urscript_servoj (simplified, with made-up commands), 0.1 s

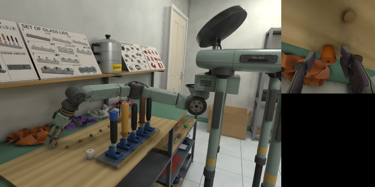R joints -14 100 -94 63 -101 74 -127, 772 517 42, 40 21 -89, -46 89 0, 56. Torso joints 619. Base. Camera 51 986 427, 47 -86 -19, -87 -48 3
servoj([-0.2511, 1.7439, -1.6347, 1.1044, -1.7570, 1.2949, -2.2207])
rq_move(136)
set_torso([0.619])
set_base([0.000, 0.000, 0.0000])

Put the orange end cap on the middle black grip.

servoj([-0.2515, 1.7442, -1.6348, 1.1028, -1.7570, 1.2943, -2.2218])
set_base([0.000, 0.000, -0.0001])
